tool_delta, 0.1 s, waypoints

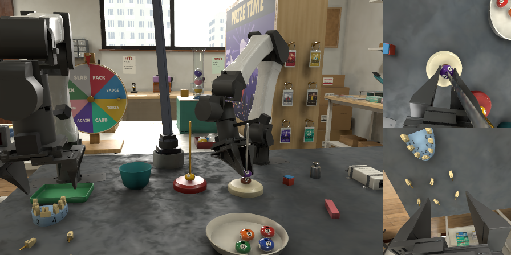R -245 206 514, 4 100 3, 98 -4 20, 75. L 142 267 762, 17 90 -39, -86 -6 -51, 27. Camera 321, 0 20 98, 100 0 0

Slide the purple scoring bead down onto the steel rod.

R500500500 L500499502500500501519
